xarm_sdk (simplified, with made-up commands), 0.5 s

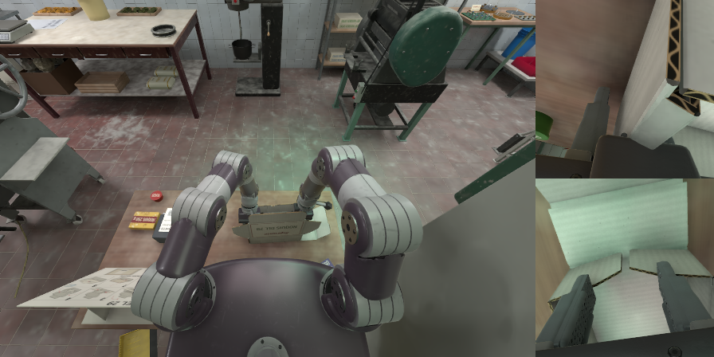R 389 -153 82, 0 0 -100, -100 -7 0, 60. L 340 84 26, -48 4 -88, 9 -99 -10, 30. Base. Head 0 54. Camera 10 -1 909, 58 0 -81, 0 -100 0
right.set_servo_cartesian([389.1, -152.6, 81.6, -179.8, 0.0, -85.9])
right.set_gripper_position(538)
left.set_servo_cartesian([339.8, 83.5, 26.3, -173.8, 27.9, 7.9])
left.set_gripper_position(270)
base.move(0.0, 0.0, 0.0)
head.move(0.0, 54.4)

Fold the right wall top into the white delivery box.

right.set_servo_cartesian([388.6, -151.8, 72.3, -179.8, 0.0, -85.9])
right.set_gripper_position(560)
left.set_servo_cartesian([333.5, 82.0, 34.5, -177.8, 33.7, 5.9])
left.set_gripper_position(325)
base.move(0.1, 0.0, 0.0)
head.move(-0.1, 54.3)
